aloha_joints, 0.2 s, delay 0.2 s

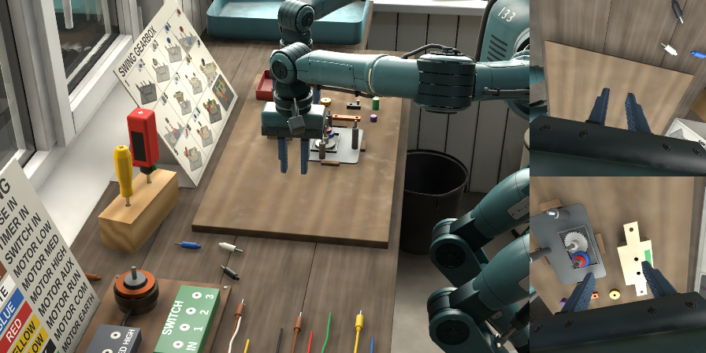R joints 91 12 -94 68 92 -87 -33, 538 -32 95, -1 0 -100, 100 -1 -1, 75. L joints 118 50 -124 92 -72 79 124, 493 304 142, -1 0 -100, 100 -1 -1, 27. Torso joints 289. Base. Camera 288 1635 973, 16 -83 -54, -98 -18 -2
[2.062, 0.876, -2.159, 1.605, -1.262, 1.379, 2.167, 0.24, 1.586, 0.202, -1.635, 1.190, 1.614, -1.520, -0.577, 0.68, 0.289, 0.000, 0.000, 0.000]

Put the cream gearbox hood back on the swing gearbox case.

[2.062, 0.876, -2.159, 1.605, -1.262, 1.379, 2.167, 0.24, 1.561, 0.144, -1.629, 0.994, 1.596, -1.512, -0.715, 0.71, 0.289, 0.000, 0.000, 0.000]
